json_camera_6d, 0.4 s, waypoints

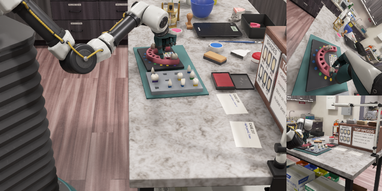R 78 -168 1455, 8 82 56, 30 -56 77, 5, tips 15 32 124, 16 59 125, 7 45 63, -10 43 56, -22 42 51. Base. Camera 706, 1 -84 -54
{"arm": {"position": [0.078, -0.168, 1.455], "rotation": [-0.949, -0.109, 0.296, 0.305, -0.559, 0.771], "gripper": 0.005, "thumb": [0.015, 0.032, 0.124], "index": [0.016, 0.059, 0.125], "middle": [0.007, 0.045, 0.063], "ring": [-0.010, 0.043, 0.056], "little": [-0.022, 0.042, 0.051]}, "base": [0.000, 0.000, 0.000]}

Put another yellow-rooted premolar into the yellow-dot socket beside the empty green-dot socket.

{"arm": {"position": [0.077, -0.159, 1.459], "rotation": [-0.949, -0.110, 0.294, 0.304, -0.557, 0.773], "gripper": 0.000, "thumb": [0.019, 0.063, 0.110], "index": [0.022, 0.027, 0.108], "middle": [0.007, 0.045, 0.063], "ring": [-0.011, 0.043, 0.055], "little": [-0.021, 0.042, 0.051]}, "base": [0.000, 0.000, 0.000]}
